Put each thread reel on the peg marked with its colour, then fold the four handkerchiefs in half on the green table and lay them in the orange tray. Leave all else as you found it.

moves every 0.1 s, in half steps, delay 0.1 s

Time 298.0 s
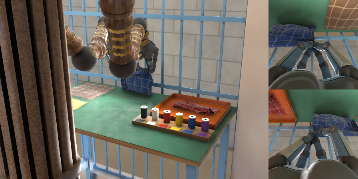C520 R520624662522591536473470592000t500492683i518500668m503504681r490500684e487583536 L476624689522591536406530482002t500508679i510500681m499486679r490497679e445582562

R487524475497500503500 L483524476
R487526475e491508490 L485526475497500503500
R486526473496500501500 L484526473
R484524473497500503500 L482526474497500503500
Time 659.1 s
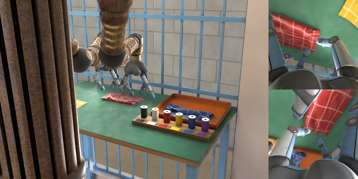C520 R500649647500600500582500557036t500472679i643500661m500528679r354500657e477573545 L458649671500600500418500443036t500528679i646500658m500472679r354500657e439584567

hold
R501498498
Rt500498500m500501500 Lt500501500
R500500494 L498500494
R497504490499502498500t500498500m500502500 L497504490500502500500t500502500m500499500
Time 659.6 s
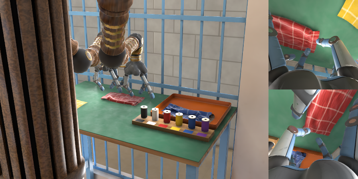C520 R500650647500600500582501557037t500471679i643500661m500528679r354500657e477573544 L458649670500600500418500443037t500528679i646500658m500472679r354500657e439584567

R494510487 L496508486t500501500
R492512486498502499500t500498500m500503500 L498512484500502500500t500501500m500498500
R491512484498504499500 L497512482500504500500t500501500
R491512484498504499500t500498500 L497512480t500502500m500498500
